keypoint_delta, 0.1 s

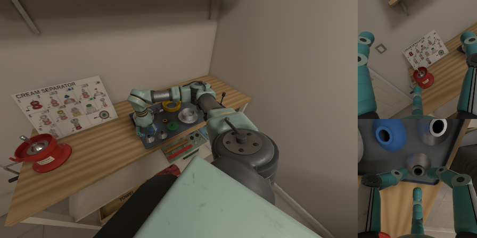R -183 553 440, 0 100 0, 20 0 -98, 38, tips 0 -27 147, 23 13 147, -23 13 146. L -441 105 29, -26 9 96, 96 -3 26, 142, tips 0 82 147, 71 -41 147, -71 -41 147. Base. Head -52 45. Camera 623, 0 71 70, 100 0 0

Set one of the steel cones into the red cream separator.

R501522499t500500499i500500500m500500500 L500500500 B500500500 E500500
